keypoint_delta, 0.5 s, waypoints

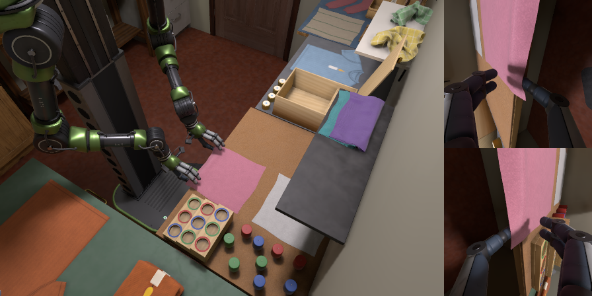R -133 1088 627, 71 56 -43, 48 -83 -29, 40, tips 0 -13 146, 12 44 147, -12 44 147. L -34 1087 793, 71 56 -43, -48 83 29, 38, tips 0 12 146, 12 -42 147, -12 -44 147. Base. Camera 1909, 0 81 59, 100 1 0

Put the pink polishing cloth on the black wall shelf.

R499495500504493498495507503t500509500i500500500m500500500 L498496499504493498496508503t500491500i500501500m500501500 B500500500
